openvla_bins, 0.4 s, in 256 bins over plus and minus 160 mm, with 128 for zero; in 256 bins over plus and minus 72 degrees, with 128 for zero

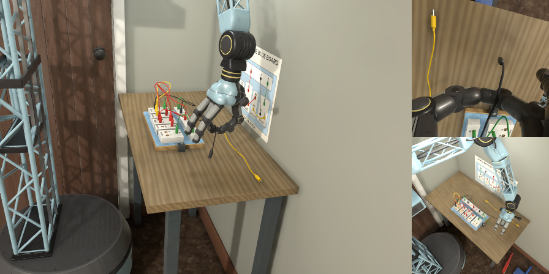R 43 -16 1119, -17 90 40, -88 4 -47, 0, tips 0 -10 158, 30 95 176, 0 6 160, -30 95 176. Camera 616, 8 -89 -44

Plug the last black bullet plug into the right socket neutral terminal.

130 166 120 128 130 129 0 128 128 128 128 128 128 128 128 128 128 128 128
